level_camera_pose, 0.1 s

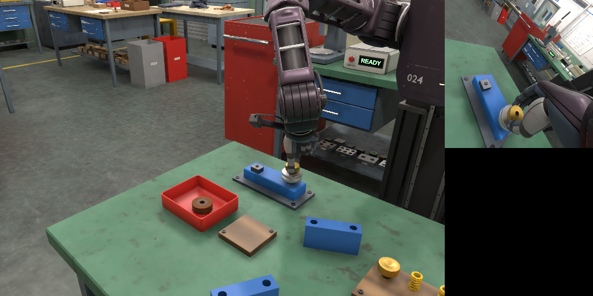R 148 383 679, 0 100 0, 31 0 95, 23, tips 12 21 104, 20 56 106, 6 57 105, -8 35 47, -18 35 43. Base. Camera 1284, 0 45 89, 100 1 0
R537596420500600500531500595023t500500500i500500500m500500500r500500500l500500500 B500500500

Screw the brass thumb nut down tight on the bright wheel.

R537596420500600500574500567008t502514496i499492498m499494498r500499500l501499501
